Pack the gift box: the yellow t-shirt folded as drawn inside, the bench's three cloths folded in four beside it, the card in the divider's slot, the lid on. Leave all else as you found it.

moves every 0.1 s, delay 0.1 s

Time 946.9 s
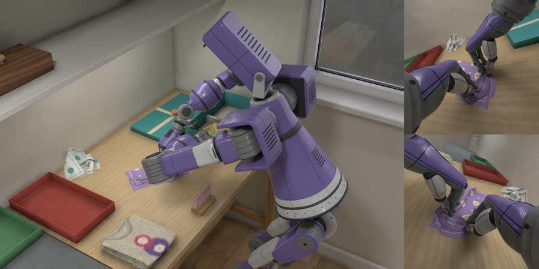C534 R469815672509597479415496447000t514540624i522551626m504551624r488547622e544733721 L477814656499599516598504480000t514451624i523446627m503456623r487453621e466752579

L501499500t502536501i498476499m499470503r500476499
L502499500t501531500i497483498m501486500r501487498
Lt500513499i499492499m502493499r501493498
L501500500t499504499i499497499
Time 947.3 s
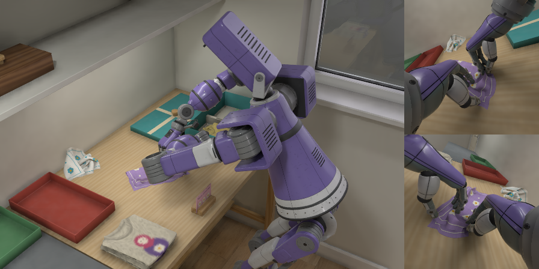C534 R469815672509597479415496447000t514540624i522551626m504551624r488547622e544733721 L478813656499599516598504480045t516483625i522422626m503424626r486422622e466752579

Lt499500500i500499500
hold
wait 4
L500497499499500500500e498495502
L500493498498500500500
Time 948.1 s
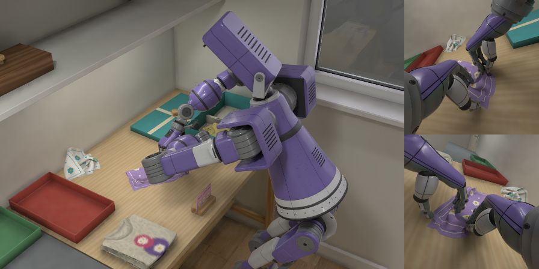C534 R469815672509597479415496447000t514540624i522551626m504551624r488547622e544733721 L478813656499599516598504480053t515487624i521420625m504420626r487419621e466752580

L500489498497499500500
L500487497497499501500
L500485497496500501500
L499485497496500501500
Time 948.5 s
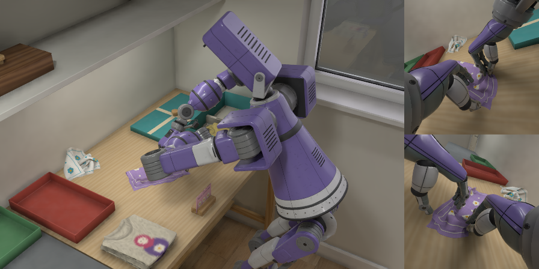C534 R469815672509597479415496447000t514540624i522551626m504551624r488547622e544733721 L478810655499599513598503481053t515487624i521420625m504420626r487419621e465749581

L499488497497500500500
L500493498498500500500
hold
hold
